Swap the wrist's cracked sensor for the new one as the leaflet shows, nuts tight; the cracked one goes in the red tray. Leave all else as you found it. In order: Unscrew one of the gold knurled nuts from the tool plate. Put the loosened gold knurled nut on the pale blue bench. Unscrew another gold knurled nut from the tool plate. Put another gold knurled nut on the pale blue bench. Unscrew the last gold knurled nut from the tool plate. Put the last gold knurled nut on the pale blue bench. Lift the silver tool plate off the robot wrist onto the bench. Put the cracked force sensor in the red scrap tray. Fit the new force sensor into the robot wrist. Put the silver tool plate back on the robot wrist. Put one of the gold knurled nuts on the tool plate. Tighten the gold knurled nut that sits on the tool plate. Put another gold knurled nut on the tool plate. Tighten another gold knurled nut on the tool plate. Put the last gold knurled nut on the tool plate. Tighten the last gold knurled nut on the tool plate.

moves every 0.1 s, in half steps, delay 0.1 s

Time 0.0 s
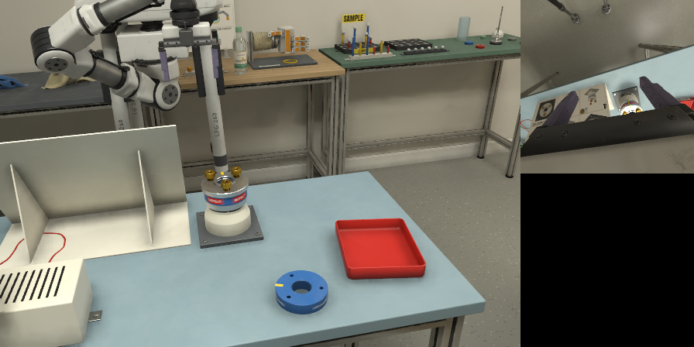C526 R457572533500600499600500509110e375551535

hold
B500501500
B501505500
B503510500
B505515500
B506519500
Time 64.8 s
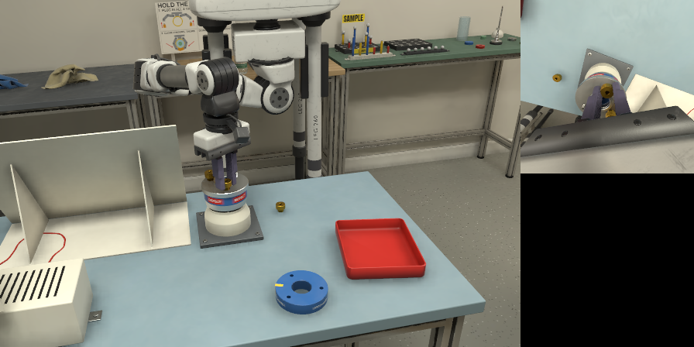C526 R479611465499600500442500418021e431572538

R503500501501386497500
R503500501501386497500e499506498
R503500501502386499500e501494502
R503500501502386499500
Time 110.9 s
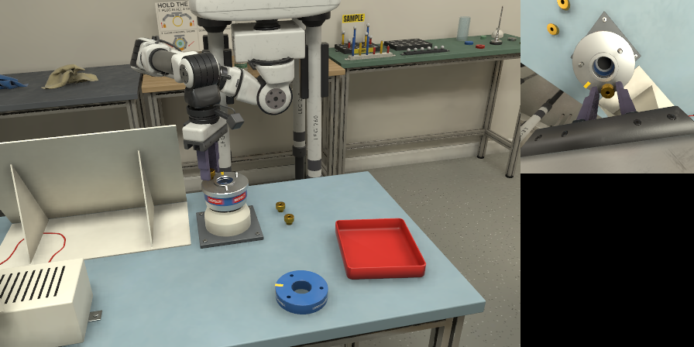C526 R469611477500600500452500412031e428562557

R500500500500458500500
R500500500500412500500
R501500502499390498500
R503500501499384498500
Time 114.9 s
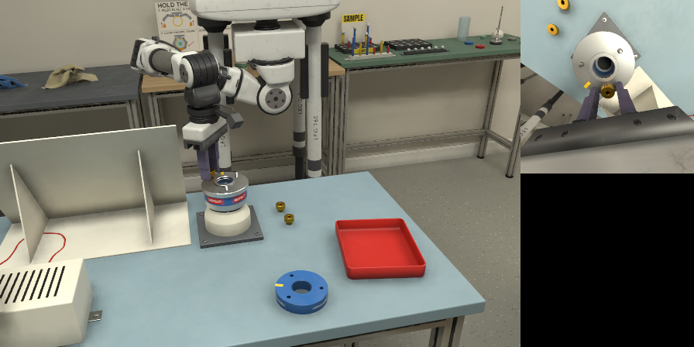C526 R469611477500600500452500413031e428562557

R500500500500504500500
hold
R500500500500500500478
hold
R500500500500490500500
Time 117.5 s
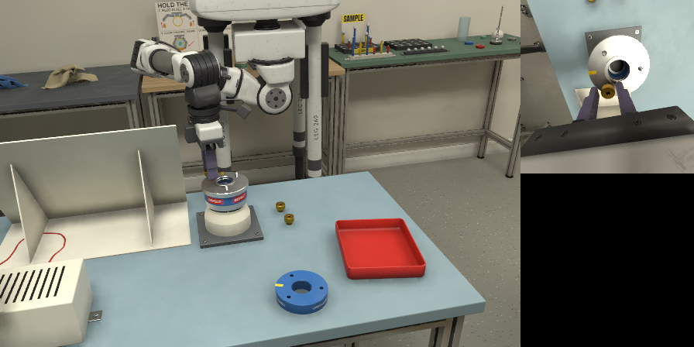C526 R469611478500600500499500400031e428563556

R502500499500606500478e500498500
R500500500500568500500
R500500500500518500500e499506498
R500500500500458500500
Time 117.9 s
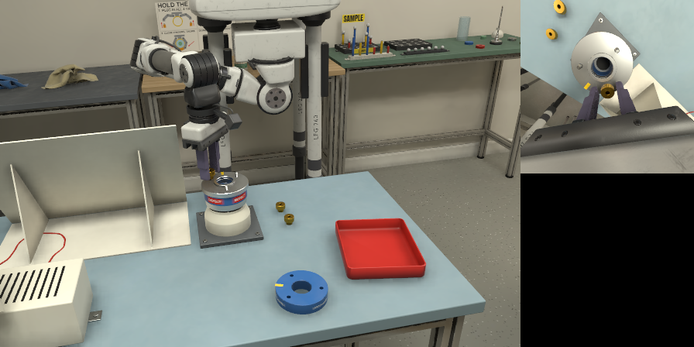C526 R469611478500600500451500413031e427563556

R500500500500412500500
R501498502500390500500
R501496502500386500500
R501496502502384499500e497514492
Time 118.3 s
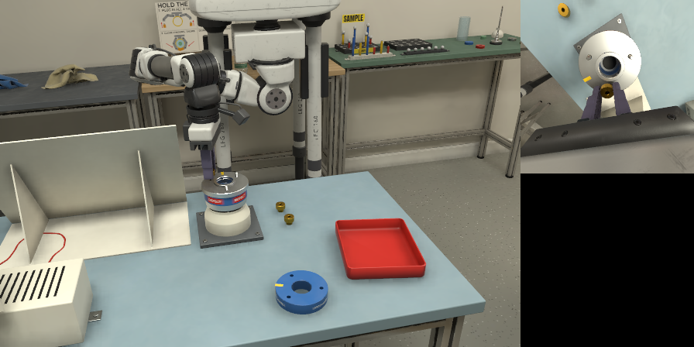C526 R469611477500600500511500401021e425571554

R502498499502386499500e499502498
R500496500500386500500e499504498
R500496500499394498500e501496502
R500498500501432497500
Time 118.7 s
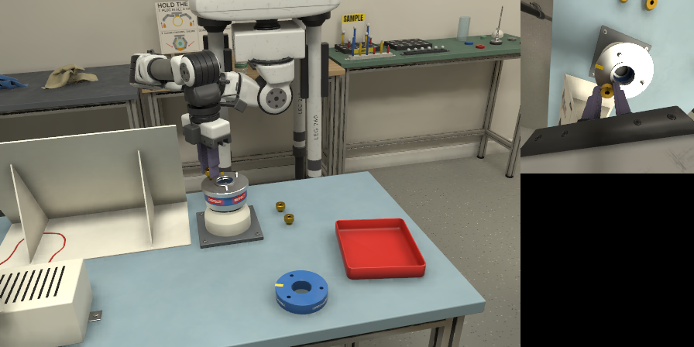C526 R469610477500600500586500448021e425571554

R500500500500474500500
R500500500
hold
R500496500
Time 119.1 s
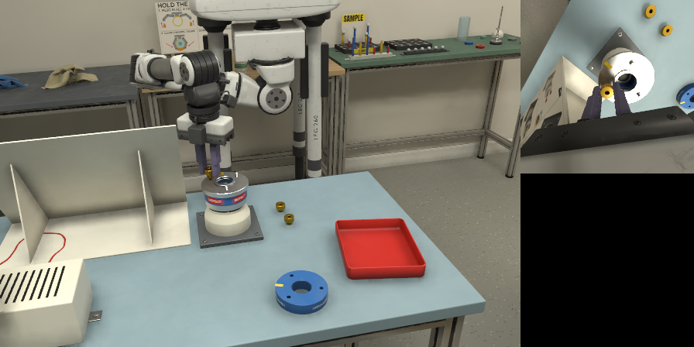C526 R469610477500600500591500459021e425571554

R500486500
R502472499
R509454496
R522444490500502500500
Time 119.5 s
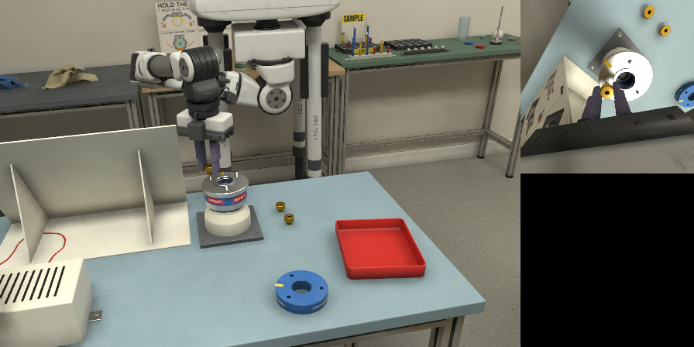C526 R469606477500600500591500458021e426568553

R552454478500508500500e530460462
R583474466500512500500e541460442
R600490459500514500500
R603500457500514500500
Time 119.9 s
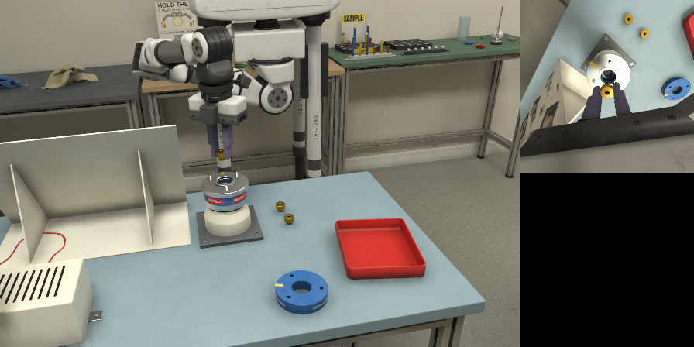C526 R485598471500600500588500452021e434560542

R600512456500516500500
R597528459500518500500
R585552466499520498500
R568576473497520499500e522546443
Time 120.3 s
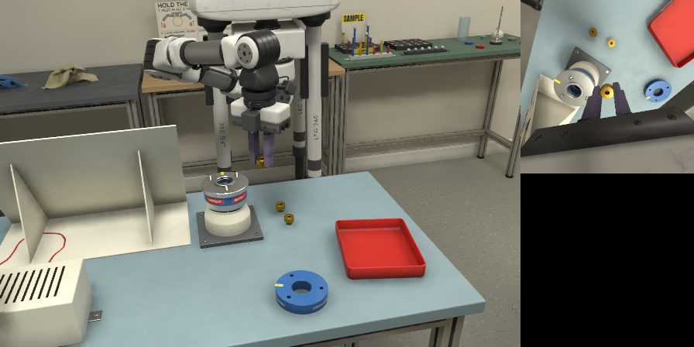C526 R503602463500600501582501442021e445559527

R543596482498520501500e507560455
R522608490500518500500
R508608497499518498500
R503604501499516498500
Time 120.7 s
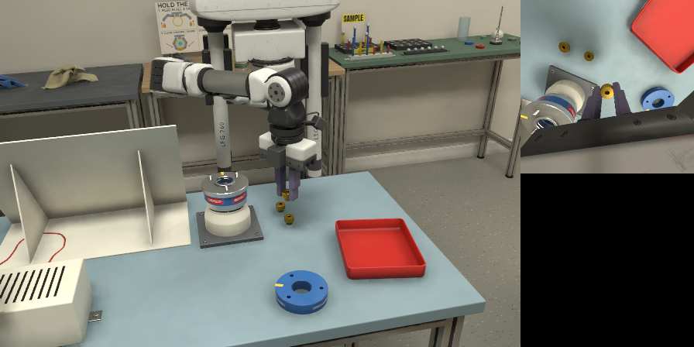C526 R511622459500600500573501431021e445571520

R500586500500512500500
R500566500500508500500
R498544501500506500500
R498528501
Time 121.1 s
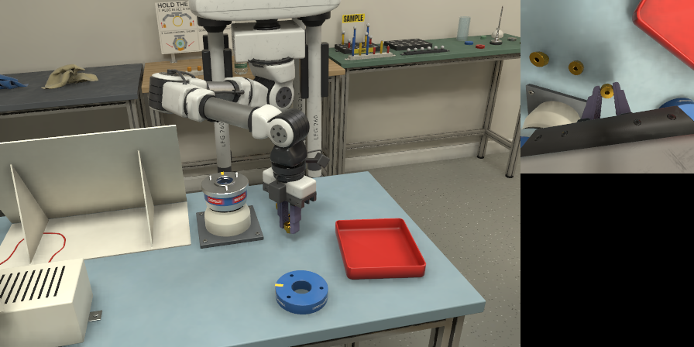C526 R511639459500600500567500426021e444577518

hold
R500504500
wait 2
R500502500500500500521
hold
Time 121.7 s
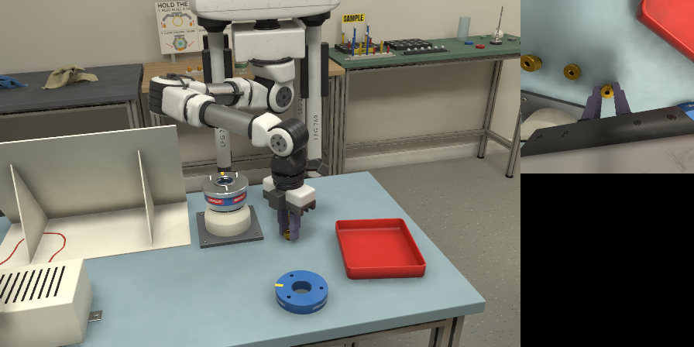C526 R511642459500600500566500425021e444578518

hold
R500502500
hold
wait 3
R500484500
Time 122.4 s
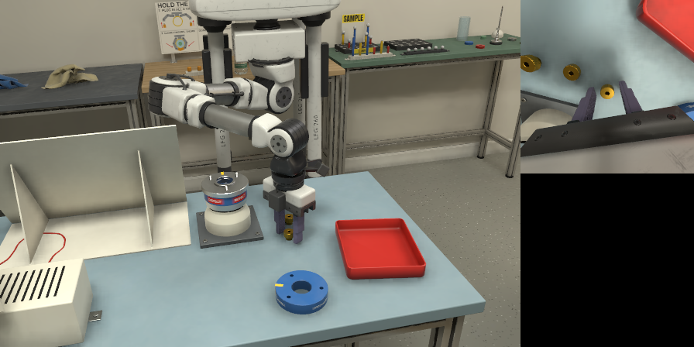C526 R511642459500600500566500425042e444578518

R500468500500502500540
R500454500500510500540
R500446500500518500540
R500430500500528500540
